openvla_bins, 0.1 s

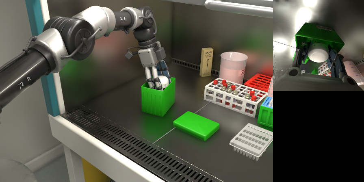R 91 -20 1052, 31 87 39, 46 -49 74, 61. Camera 562, -3 -89 -46

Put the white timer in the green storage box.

128 136 132 128 128 128 112
